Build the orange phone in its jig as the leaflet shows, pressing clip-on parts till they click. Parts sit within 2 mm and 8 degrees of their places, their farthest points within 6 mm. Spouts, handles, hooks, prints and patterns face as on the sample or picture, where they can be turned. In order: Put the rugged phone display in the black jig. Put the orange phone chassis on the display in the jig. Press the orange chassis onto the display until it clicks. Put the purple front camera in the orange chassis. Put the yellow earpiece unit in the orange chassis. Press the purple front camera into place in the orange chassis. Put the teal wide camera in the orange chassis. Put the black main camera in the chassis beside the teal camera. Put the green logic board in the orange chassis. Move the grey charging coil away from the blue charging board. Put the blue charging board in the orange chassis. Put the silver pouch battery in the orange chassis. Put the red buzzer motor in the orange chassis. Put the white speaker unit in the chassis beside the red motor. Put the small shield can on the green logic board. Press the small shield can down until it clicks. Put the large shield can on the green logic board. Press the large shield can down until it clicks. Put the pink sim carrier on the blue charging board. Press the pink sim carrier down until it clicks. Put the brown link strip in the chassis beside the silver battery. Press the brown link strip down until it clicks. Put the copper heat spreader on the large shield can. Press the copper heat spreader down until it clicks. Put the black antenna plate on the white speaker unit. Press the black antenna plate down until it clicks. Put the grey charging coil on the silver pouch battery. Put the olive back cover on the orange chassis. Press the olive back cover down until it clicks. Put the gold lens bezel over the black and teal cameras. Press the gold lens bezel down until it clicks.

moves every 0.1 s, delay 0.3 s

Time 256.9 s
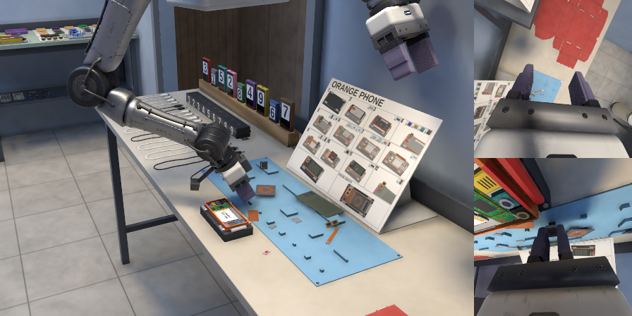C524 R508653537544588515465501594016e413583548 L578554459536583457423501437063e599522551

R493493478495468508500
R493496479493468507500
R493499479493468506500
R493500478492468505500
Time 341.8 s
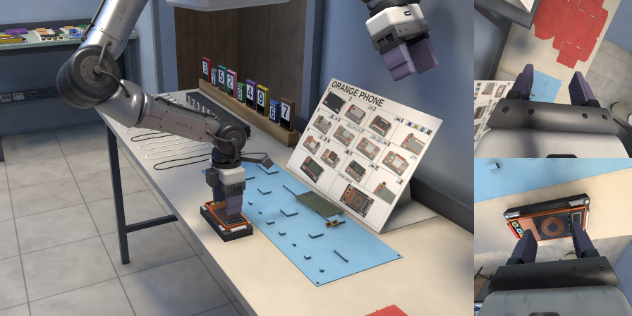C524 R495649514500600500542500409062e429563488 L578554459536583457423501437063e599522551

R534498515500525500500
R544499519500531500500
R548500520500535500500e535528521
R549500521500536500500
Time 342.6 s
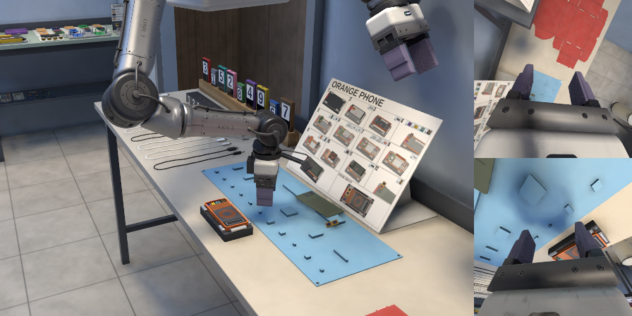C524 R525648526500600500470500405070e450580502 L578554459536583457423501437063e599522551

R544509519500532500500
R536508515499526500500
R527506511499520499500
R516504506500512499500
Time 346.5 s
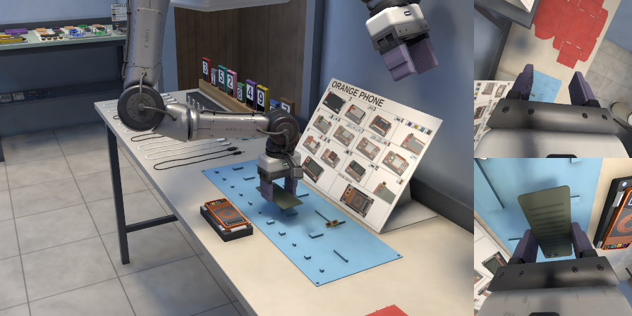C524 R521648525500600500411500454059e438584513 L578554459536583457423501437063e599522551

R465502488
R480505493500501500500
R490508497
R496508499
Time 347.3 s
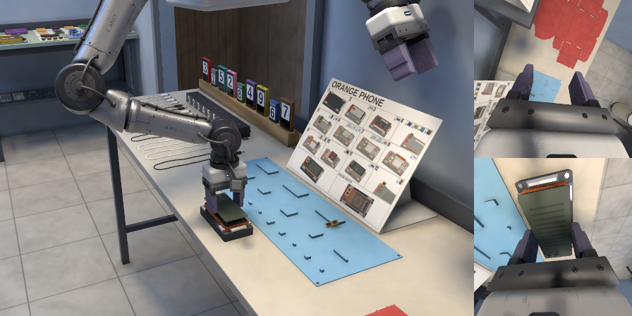C524 R494651517500600500410500457059e418574510 L578554459536583457423501437063e599522551

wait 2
R501501500
R501502500
R500503500
R500504500
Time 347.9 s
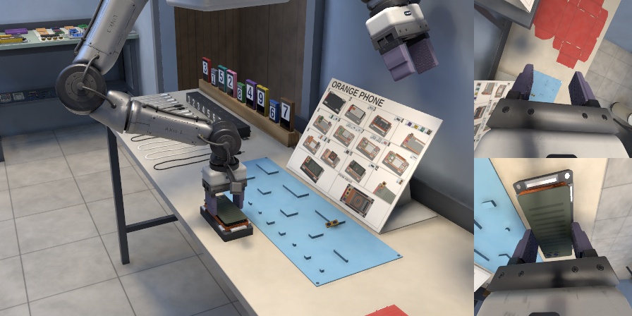C524 R494652517500600500410500457059e419575510 L578554459536583457423501437063e599522551

hold
hold
hold
R499500500500500500504
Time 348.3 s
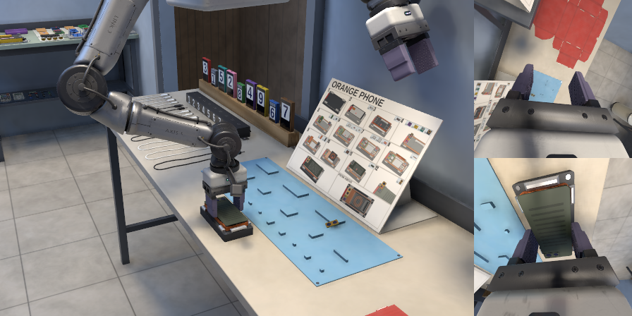C524 R494654517500600500410500457059e419575510 L578554459536583457423501437063e599522551

hold
hold
hold
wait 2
R500499500
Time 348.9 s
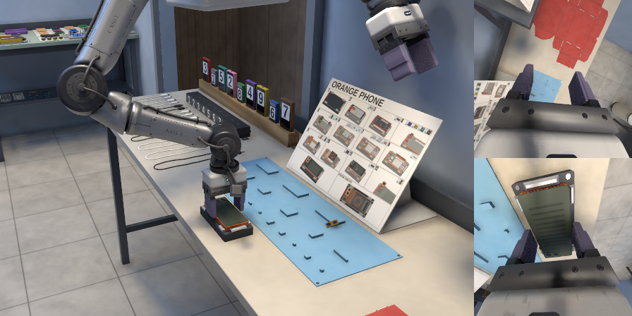C524 R494654517500600500410500457063e419575510 L578554459536583457423501437063e599522551

R500497500
hold
R500498500
R501499500
hold
R500500500500500500467
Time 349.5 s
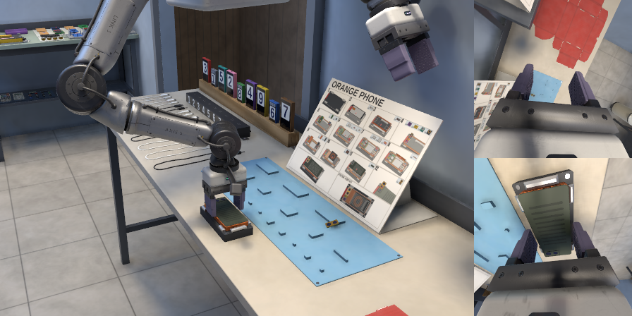C524 R494653517500600500410500457063e419575510 L578554459536583457423501437063e599522551

R500500500
hold
hold
hold
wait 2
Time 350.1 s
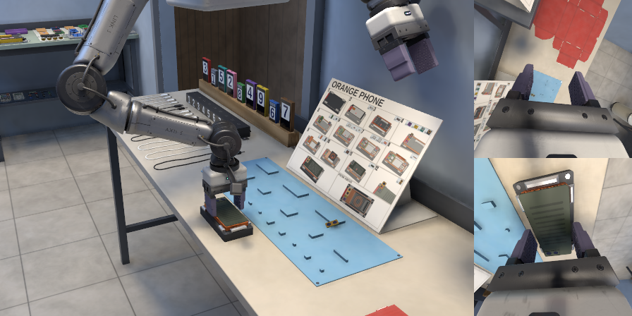C524 R494653517500600500410500457056e419575510 L578554459536583457423501437063e599522551

hold
hold
R500501500
R500503500
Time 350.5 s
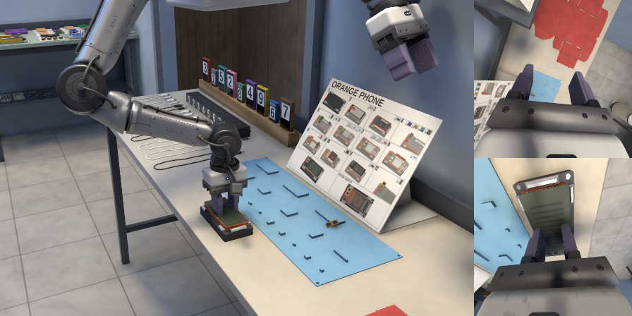C524 R494653517500600500410500457030e419575510 L578554459536583457423501437063e599522551

R500505500
R500507500
R500508500
R500509500
hold
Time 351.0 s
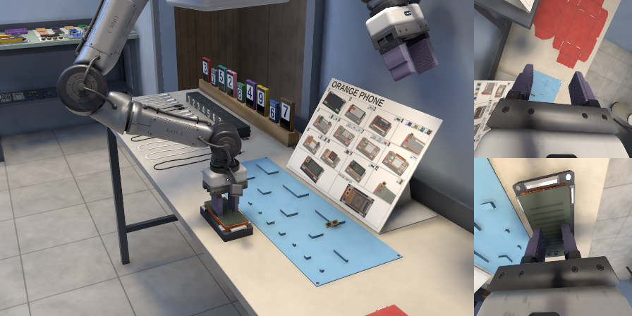C524 R494653517500600500410500457030e419575511 L578554459536583457423501437063e599522551

R499509500
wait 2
R499508500
R499506500
R499502500e500499497
R500497500e500498495
R505492500500498499500
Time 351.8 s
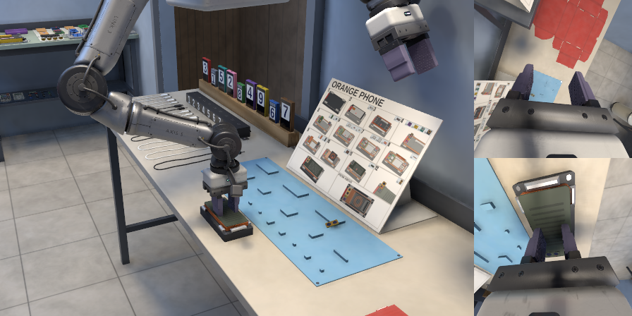C524 R494654517500600500410500457030e419575511 L578554459536583457423501437063e599522551

R513489499499493498496
R531490497497484496500
R548492496496476494500
R561494496496469491500
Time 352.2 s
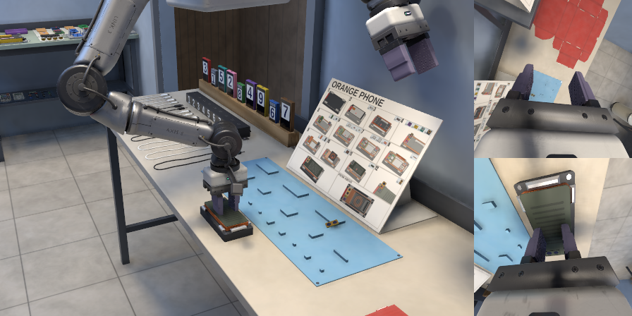C524 R496651516501600500412501453030e420575508 L578554459536583457423501437063e599522551

R566497496496466490500
R568502495497464489500
R569505495499464489500
R566508495500465489500e554497486
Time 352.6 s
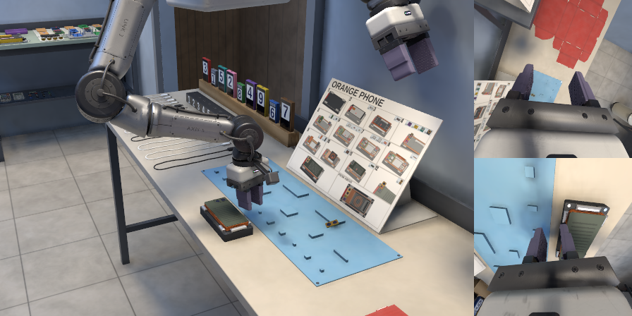C524 R517648514512599496434505425026e437579504 L578554459536583457423501437063e599522551

R562509495501467489500
R551509496502473491500
R538507497502480494500
R522504499501488497500
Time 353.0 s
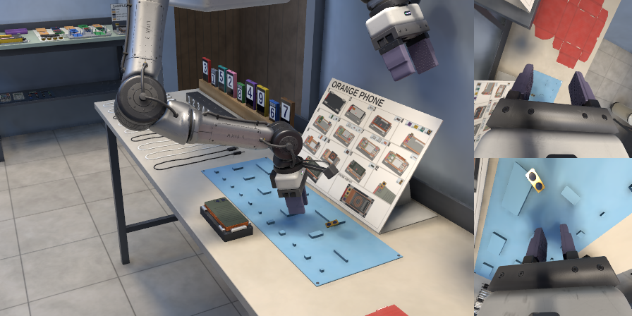C524 R548652511529595507488511401026e459578498 L578554459536583457423501437063e599522551

R510502499501494498500
hold
hold
hold
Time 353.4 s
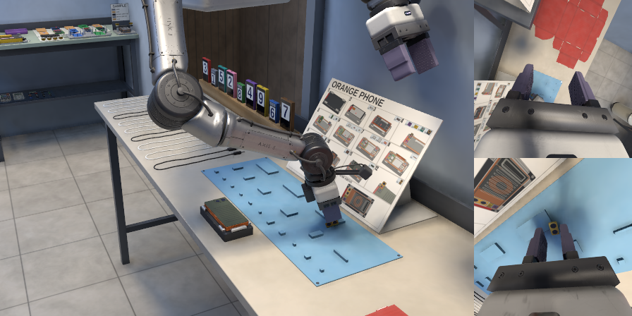C524 R560653510533593515509513401026e470577497 L578554459536583457423501437063e599522551

hold
hold
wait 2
R501503501
R502505501500499501500
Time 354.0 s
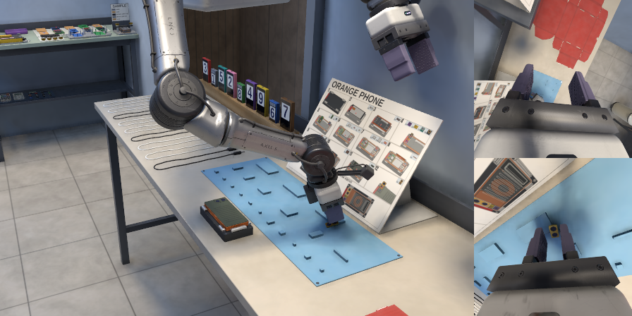C524 R560654510533593515509513401026e470577497 L578554459536583457423501437063e599522551

R503507502
R504508501
R503509501
R502508501
R502505501
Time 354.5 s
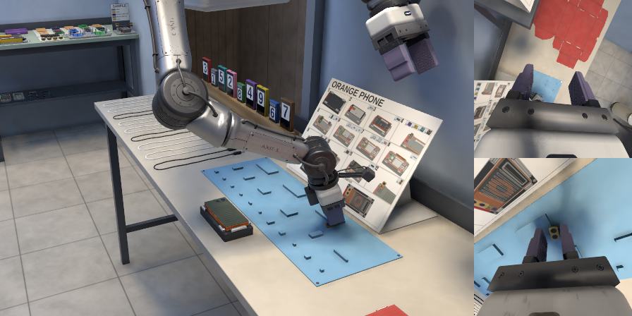C524 R561656511532593516510513401026e473577498 L578554459536583457423501437063e599522551

R501503501
hold
hold
R500500500500500500487
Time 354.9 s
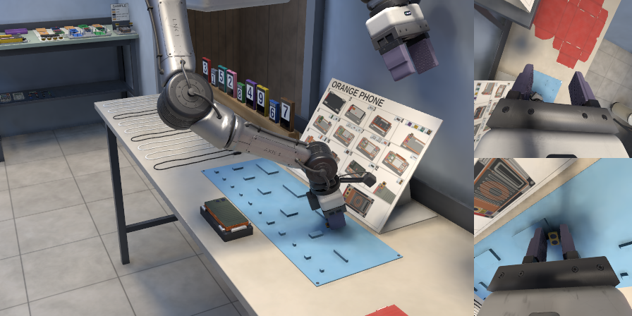C524 R562659511532593516510513401026e474578500 L578554459536583457423501437063e599522551

hold
hold
hold
hold
hold
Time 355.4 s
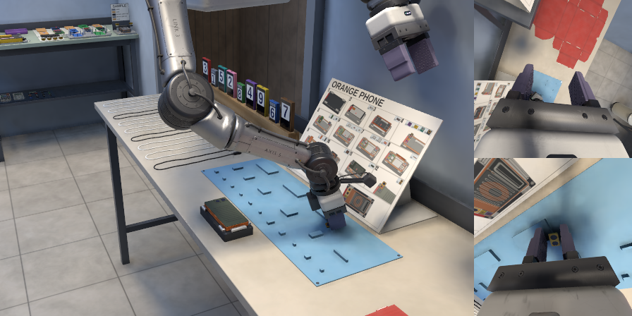C524 R562659511532593516510513401018e474578500 L578554459536583457423501437063e599522551

hold
R500500500500500500497
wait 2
R500498500
R500496500
R496491500499499501500
R489486503499498502500
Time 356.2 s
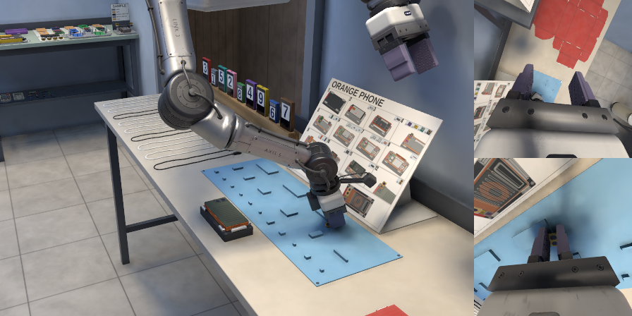C524 R562659511532593516510513401015e474578500 L578554459536583457423501437063e599522551

R474484507498496504500
R458485511497494506500
R447487514496493507500
R443489516496492507500
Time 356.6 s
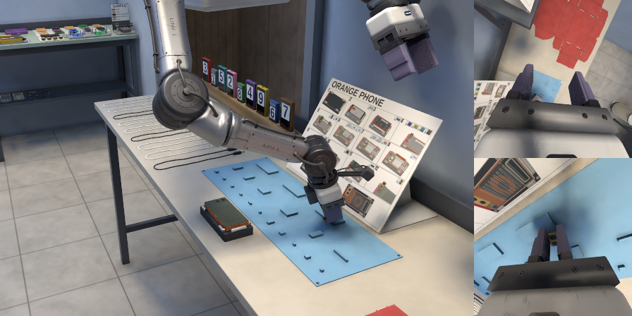C524 R554653513527595515514511402015e469577497 L578554459536583457423501437063e599522551

R442493517496491507500e464490490
R442497516495491507500
R442499516495491507500
R441500517495491507500
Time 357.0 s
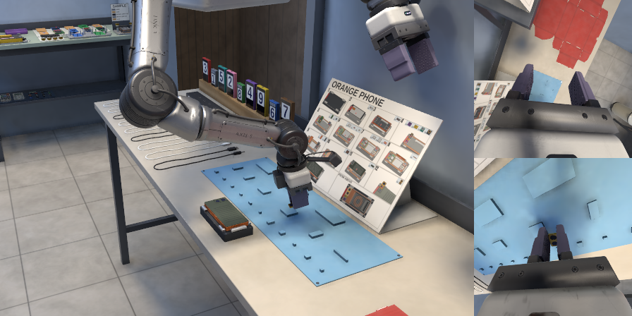C524 R533649520517598512523508403015e452573492 L578554459536583457423501437063e599522551

R443500516494491507500
R447501514494492506500
R457502512496493505500
R467503509497495504500
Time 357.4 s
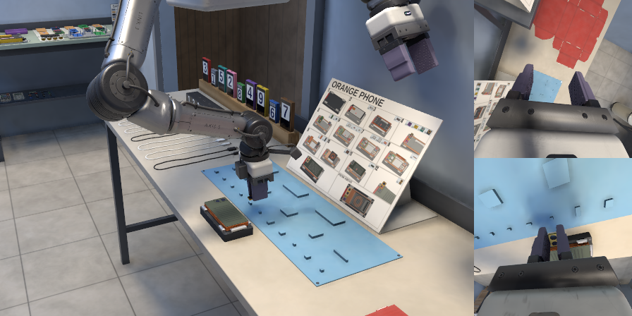C524 R509648527506600505535503406015e438570492 L578554459536583457423501437063e599522551

R482505505498497502500
R491506503499498501500
R497506501
R500505500
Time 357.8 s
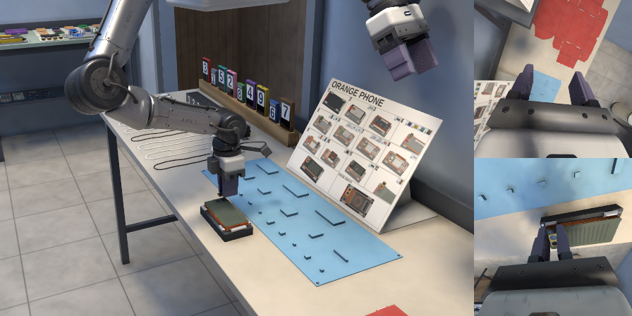C524 R494649531501600501542500409015e430569494 L578554459536583457423501437063e599522551

hold
R500501500
R500501500
hold
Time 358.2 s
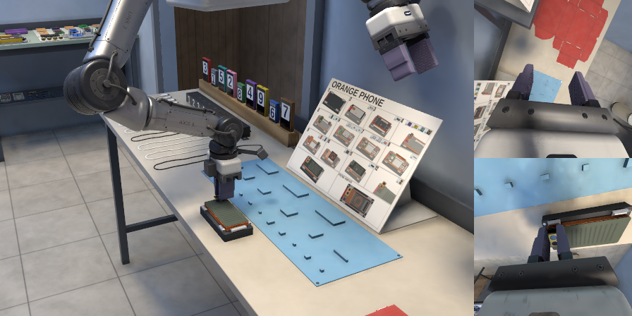C524 R494651532500600500543500410015e430569494 L578554459536583457423501437063e599522551

hold
hold
hold
R500502500
R500503500
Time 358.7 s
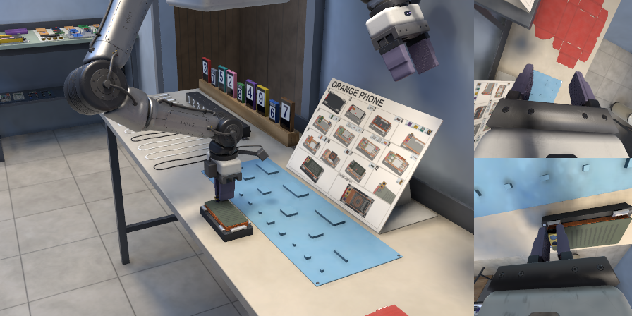C524 R494652532500600500543500410015e430569494 L578554459536583457423501437063e599522551

R500503500
R500502500
hold
hold
R500500499500500500504
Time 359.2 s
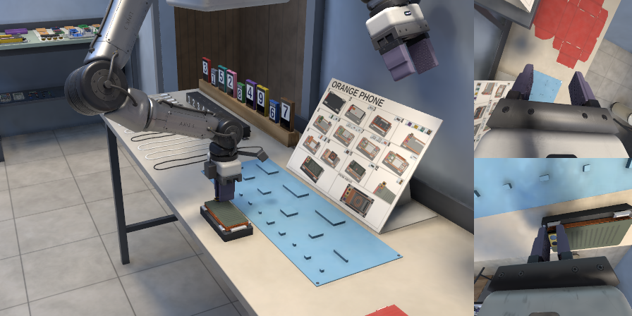C524 R494653532500600500543500410015e431570495 L578554459536583457423501437063e599522551

hold
hold
R500500500
hold
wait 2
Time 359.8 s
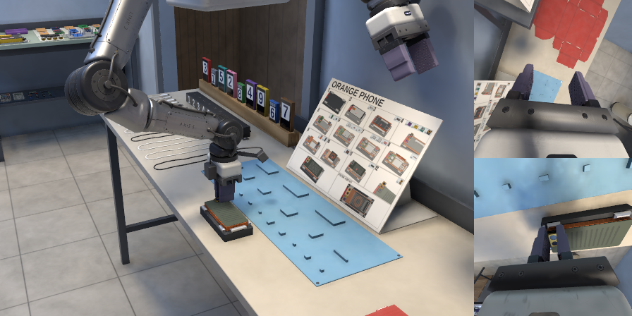C524 R494653532500600500543500410019e431570495 L578554459536583457423501437063e599522551

hold
R500498500
R499497500
R498497499
R497498498
R495499497
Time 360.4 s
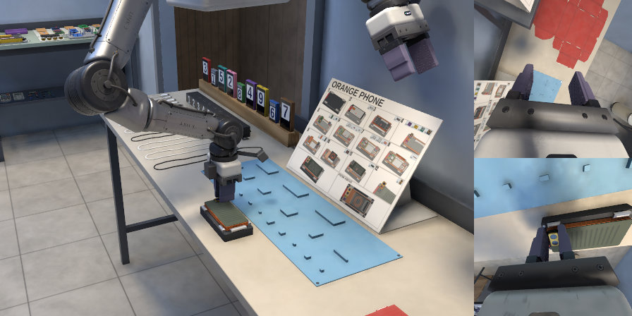C524 R493652531500600500543500410019e430569494 L578554459536583457423501437063e599522551

R494500497
R495500498
hold
hold
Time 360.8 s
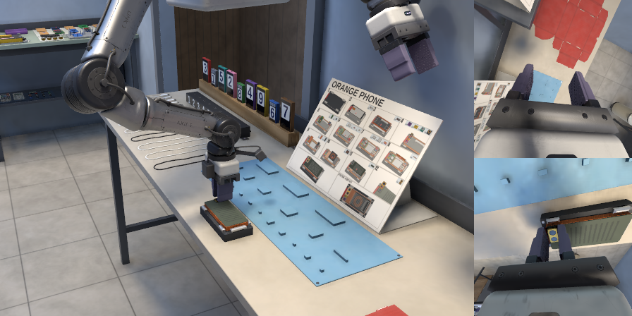C524 R491652530500600500543500410019e429568494 L578554459536583457423501437063e599522551

R500500500500500500481
hold
hold
hold
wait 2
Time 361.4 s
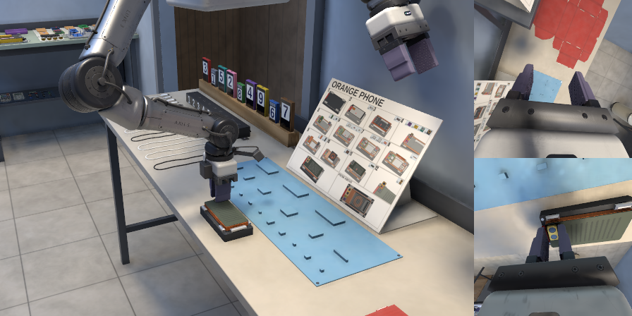C524 R491652530500600500543500410016e428568494 L578554459536583457423501437063e599522551

hold
hold
hold
R500501500
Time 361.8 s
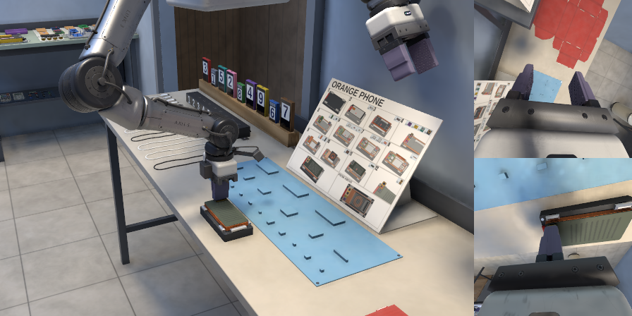C524 R491652530500600500543500410000e428568494 L578554459536583457423501437063e599522551

R500503500
R500505500
R500507500
R500508500
R500509500
R500510500
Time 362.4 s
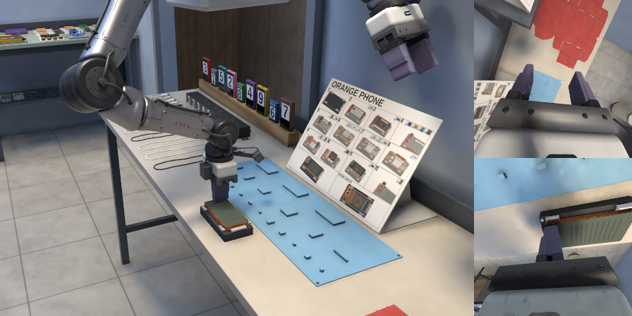C524 R491653530500600500543500410000e428568494 L577554459536583457423501437063e599522551

hold
hold
R500503500e503500498
R500495500499500500540
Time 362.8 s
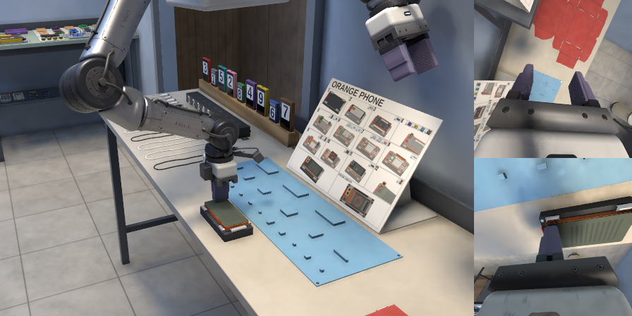C524 R491653530500600500543500410000e428568494 L577554459536583457423501437063e599522551

R500478500500500500540
R500460500500500500540
R500452500500500500540
R500453500500500500540
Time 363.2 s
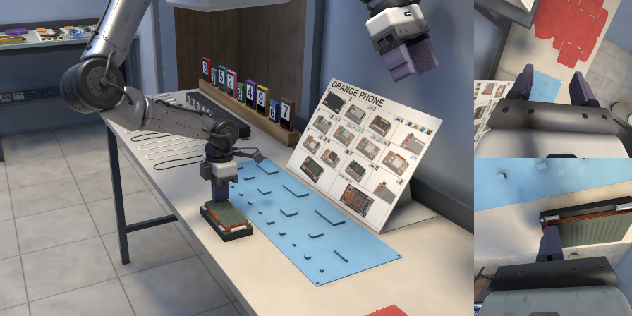C524 R491649531500600500543500410000e428567493 L578554459536583457423501437063e599522551

R500461500500500500540
R500472500500500500540
R500485500500500500540
R500494500500500500540
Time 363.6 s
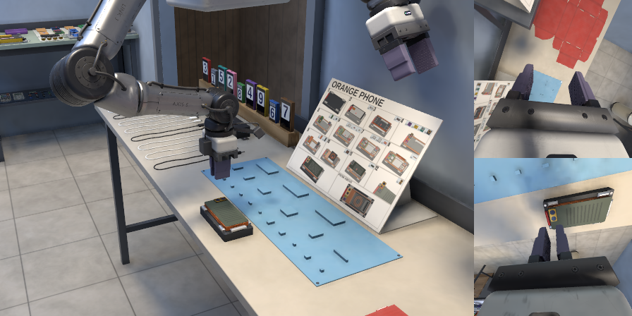C524 R491632530500600500543500410023e425561489 L578554459536583457423501437063e599522551

R500498500500500500540
R500499500500500500540
hold
hold
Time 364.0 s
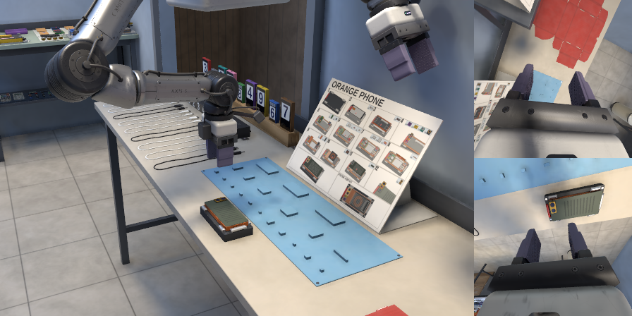C524 R491626530500600500543500410059e424559488 L578554459536583457423501437063e599522551

hold
hold
hold
hold
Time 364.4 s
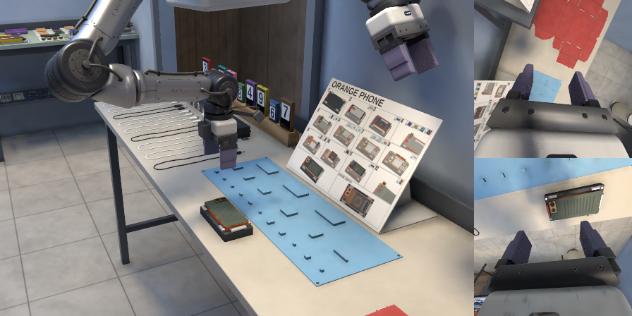C524 R491626530500600500543500410094e424559488 L578554459536583457423501437063e599522551

hold
hold
hold
hold
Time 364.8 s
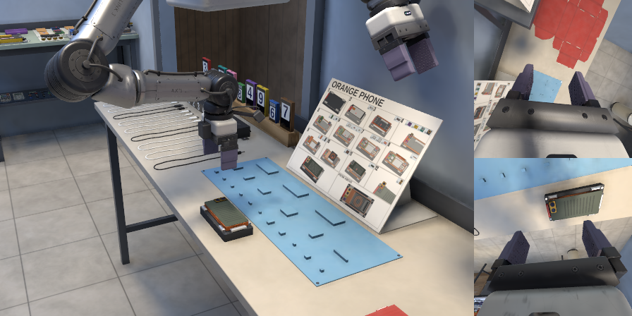C524 R491626530500600500543500410094e424559488 L578554459536583457423501437063e599522551

hold
hold
hold
hold
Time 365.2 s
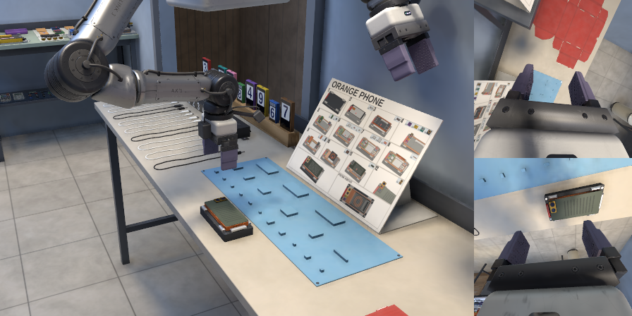C524 R491626530500600500543500410094e424559488 L578554459536583457423501437063e599522551

done
